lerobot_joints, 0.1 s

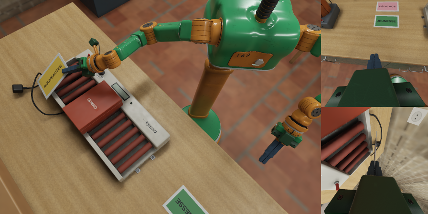R joints -41 49 60 92 6 -69 -44, 144 -689 142, -4 -88 -47, 32 -46 83, 1. L joints 109 44 -120 118 -122 40 -122, 447 65 130, 54 -37 -76, -57 -82 -1, 0. Torso joints 862. Camera 636 -312 892, -43 1 -90, -5 100 4
{"right_j1.pos": -41.4, "right_j2.pos": 49.2, "right_j3.pos": 59.7, "right_j4.pos": 92.0, "right_j5.pos": 5.9, "right_j6.pos": -68.9, "right_j7.pos": -44.4, "right_grip.pos": 1, "left_j1.pos": 108.9, "left_j2.pos": 43.8, "left_j3.pos": -120.5, "left_j4.pos": 118.0, "left_j5.pos": -122.2, "left_j6.pos": 39.6, "left_j7.pos": -122.3, "left_grip.pos": 0, "t1.pos": 861.9}

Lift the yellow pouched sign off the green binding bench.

{"right_j1.pos": -37.0, "right_j2.pos": 53.3, "right_j3.pos": 53.7, "right_j4.pos": 82.6, "right_j5.pos": 5.1, "right_j6.pos": -64.0, "right_j7.pos": -42.1, "right_grip.pos": 0, "left_j1.pos": 109.0, "left_j2.pos": 43.9, "left_j3.pos": -120.5, "left_j4.pos": 118.1, "left_j5.pos": -122.2, "left_j6.pos": 39.6, "left_j7.pos": -122.3, "left_grip.pos": 6, "t1.pos": 861.9}
